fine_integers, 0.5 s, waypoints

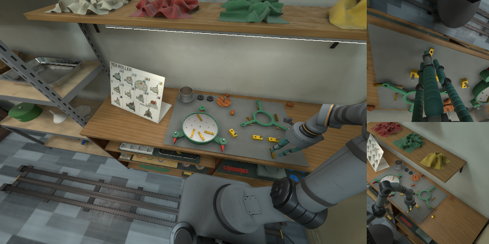R 363 -268 55, 0 0 -100, -88 48 0, 30. Base. Camera 12 182 675, 58 11 -81, 18 -98 0
36254,-26769,5481,15978,-27045,-13,3044,0,0,0

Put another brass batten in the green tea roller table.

36354,-26779,2777,15861,-27114,-9,3043,1,7,1
